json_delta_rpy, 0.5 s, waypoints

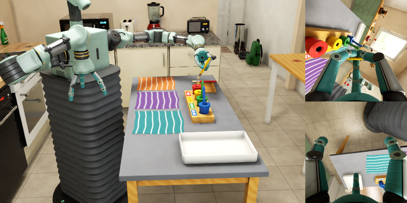R 342 -248 252, 0 0 -100, 0 100 0, 142, tips 0 -82 147, 71 41 147, -71 41 147. L 527 474 195, 62 -67 -40, 74 32 60, 7, tips 0 9 145, 6 -1 144, -16 -9 147. Base. Camera 1314 -1033 739, -56 72 -41, 80 60 -3

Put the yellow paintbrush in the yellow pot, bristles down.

{"right": {"position": {"x": 0.1, "y": -0.2, "z": -0.1}}, "left": {"position": {"x": 18.2, "y": -82.9, "z": 2.0}, "rotation": {"roll": -3.7, "pitch": -30.0, "yaw": -22.4}, "grip": 0.00, "thumb": {"thumb_x": 0.0, "thumb_y": -8.0, "thumb_z": -4.0}, "index": {"index_x": -10.8, "index_y": 2.2, "index_z": -5.9}, "middle": {"middle_x": 15.4, "middle_y": 10.6, "middle_z": -8.3}}, "base": {"forward": 0.0, "left": -0.1, "turn_left": 0.0}}
